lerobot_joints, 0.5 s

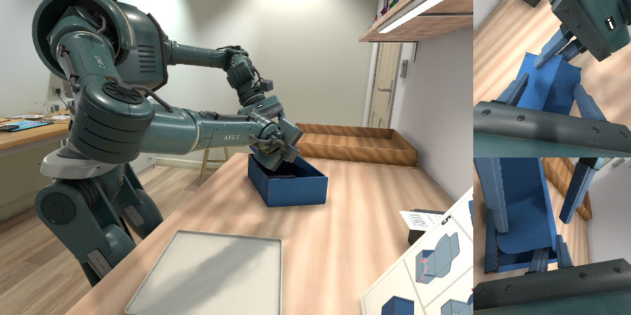R joints 48 58 -70 111 82 -19 -84, 492 -109 131, 49 75 -43, 58 9 81, 15. L joints 85 16 -98 107 51 -62 24, 455 -80 147, 44 -38 -81, -89 -29 -35, 80. Torso joints 411. Base. Camera 333 -884 345, 3 96 -28, 100 -2 2
{"right_j1.pos": 48.0, "right_j2.pos": 58.3, "right_j3.pos": -70.1, "right_j4.pos": 110.8, "right_j5.pos": 82.4, "right_j6.pos": -18.8, "right_j7.pos": -84.3, "right_grip.pos": 13, "left_j1.pos": 85.0, "left_j2.pos": 16.3, "left_j3.pos": -98.0, "left_j4.pos": 107.2, "left_j5.pos": 51.5, "left_j6.pos": -61.9, "left_j7.pos": 24.2, "left_grip.pos": 73, "t1.pos": 411.2, "forward.pos": 0.0, "left.pos": 0.0, "turn_left.pos": 0.0}

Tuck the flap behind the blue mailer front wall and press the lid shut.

{"right_j1.pos": 43.8, "right_j2.pos": 58.9, "right_j3.pos": -71.0, "right_j4.pos": 111.1, "right_j5.pos": 81.6, "right_j6.pos": -10.0, "right_j7.pos": -92.2, "right_grip.pos": 13, "left_j1.pos": 83.7, "left_j2.pos": 16.1, "left_j3.pos": -99.6, "left_j4.pos": 102.1, "left_j5.pos": 50.8, "left_j6.pos": -57.6, "left_j7.pos": 21.4, "left_grip.pos": 72, "t1.pos": 410.9, "forward.pos": 0.0, "left.pos": 0.0, "turn_left.pos": 0.0}
